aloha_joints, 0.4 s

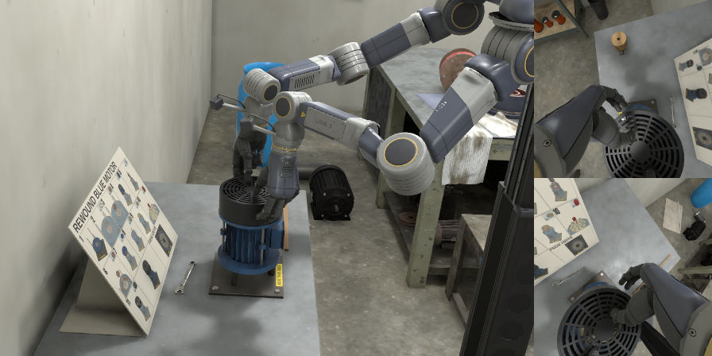R joints -2 61 -63 44 42 -86 116, 594 -5 242, -7 48 -88, 27 -84 -47, 49, tips 15 15 124, 24 80 125, 6 78 125, -9 40 66, -21 39 60. L joints 25 51 -74 75 37 -93 159, 550 121 243, 37 -41 -84, 27 -81 51, 49, tips 15 -14 124, 24 -79 125, 6 -78 125, -10 -40 66, -22 -39 60. Torso joints 819. Base. Camera 549 1370 898, -1 -90 -43, -100 -2 5
[0.429, 0.897, -1.299, 1.304, 0.640, -1.627, 2.775, 0.51, 0.015, -0.014, 0.124, 0.024, -0.079, 0.125, 0.006, -0.078, 0.125, -0.010, -0.040, 0.066, -0.022, -0.039, 0.060, -0.033, 1.071, -1.106, 0.766, 0.737, -1.493, 2.021, 0.51, 0.015, 0.015, 0.124, 0.024, 0.080, 0.125, 0.006, 0.078, 0.125, -0.009, 0.040, 0.066, -0.021, 0.039, 0.060, 0.819, 0.000, 0.000, 0.000]

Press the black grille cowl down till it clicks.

[0.432, 0.895, -1.301, 1.307, 0.638, -1.626, 2.775, 0.51, 0.015, -0.014, 0.124, 0.024, -0.079, 0.125, 0.006, -0.079, 0.125, -0.010, -0.040, 0.066, -0.021, -0.039, 0.060, -0.032, 1.070, -1.107, 0.774, 0.735, -1.499, 2.026, 0.52, 0.015, 0.014, 0.124, 0.024, 0.080, 0.125, 0.006, 0.080, 0.126, -0.010, 0.040, 0.066, -0.021, 0.039, 0.060, 0.819, 0.000, 0.000, 0.000]
